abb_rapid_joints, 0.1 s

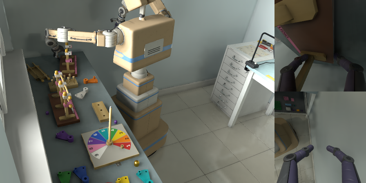R joints 133 6 -113 112 -65 9 -143, 421 -99 181, 37 -1 -93, 85 -40 34, 35, tips 0 -27 146, 0 25 146. L joints 94 47 -112 58 -48 39 -13, 521 355 35, 19 -54 -82, 63 71 -32, 71, tips 0 45 146, 0 -43 147. Torso joints 379. Base. Camera -1153 1243 1051, 55 -59 -58, -68 -72 9
T_ROB_R: MoveAbsJ [133.1,6.1,-112.9,111.7,-64.7,8.8,-142.5], vmax, fine, tool0;
T_ROB_R: g_MoveTo 35.3;
T_ROB_R: Set_thumb [0.0,-26.7,145.5];
T_ROB_R: Set_index [0.0,25.3,146.3];
T_ROB_L: MoveAbsJ [93.8,47.5,-111.6,58.5,-47.9,39.3,-13.3], vmax, fine, tool0;
T_ROB_L: g_MoveTo 71.0;
T_ROB_L: Set_thumb [0.0,45.0,146.0];
T_ROB_L: Set_index [0.0,-42.6,146.6];
Set_torso [378.6];
Set_base [0.0,0.0,0.0];

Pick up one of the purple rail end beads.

T_ROB_R: MoveAbsJ [133.1,6.1,-112.8,111.8,-64.7,8.8,-142.5], vmax, fine, tool0;
T_ROB_R: Set_index [0.0,25.6,146.4];
T_ROB_L: MoveAbsJ [94.9,44.1,-115.2,55.9,-48.7,44.1,-18.4], vmax, fine, tool0;
T_ROB_L: g_MoveTo 58.5;
T_ROB_L: Set_thumb [0.0,36.3,145.6];
T_ROB_L: Set_index [0.0,-38.5,146.4];
Set_base [0.1,0.0,0.0];
